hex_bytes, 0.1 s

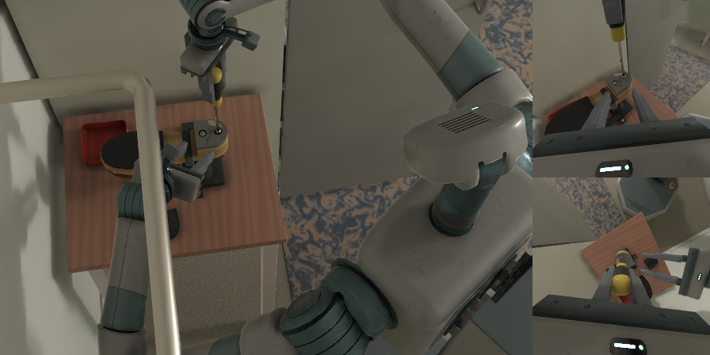R -94 1240 857, 1 100 1, -50 1 -87, 31. L -138 1368 783, 30 60 74, 93 0 -38, 50. Base. Camera 1586, 1 88 47, 100 -1 0

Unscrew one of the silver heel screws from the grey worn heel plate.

8008008008047FD5CBFFF8008008008008008009C0800800800
